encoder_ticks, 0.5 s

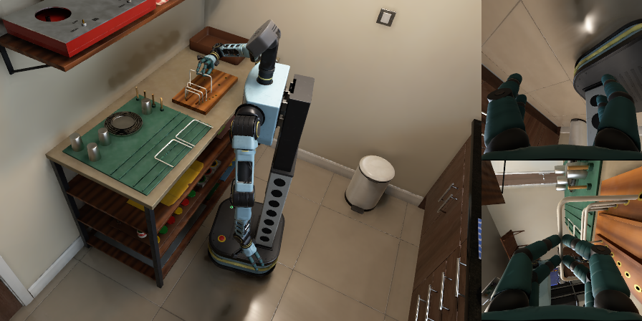R joints 42 70 -61 50 -13 97 -111, 448 -413 1005, 21 97 -16, -9 -14 -99, 0, tips 18 -9 130, 19 8 131, -19 8 131, -19 -8 131. L joints -12 33 -76 43 -122 17 -21, -63 327 481, -31 -5 -95, 70 -68 -19, 112, tips 19 66 131, 19 -66 131, -19 -66 131, -19 66 131. Torso joints 746. Base. Camera -61 1267 2128, 9 -69 -72, -97 -23 10
2525,2850,1350,2622,1896,3153,784,0,18,-9,130,19,8,131,-19,8,131,-19,-8,131,1909,2419,1183,2534,658,2237,1807,112,19,66,131,19,-66,131,-19,-66,131,-19,66,131,746,0,0,2048

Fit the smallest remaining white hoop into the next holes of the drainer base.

2542,2826,1293,2606,1917,3144,753,0,18,1,126,19,-9,122,-19,-8,122,-19,8,122,1909,2420,1183,2536,656,2237,1809,112,19,66,131,19,-66,131,-19,-66,131,-19,66,131,746,0,0,2048
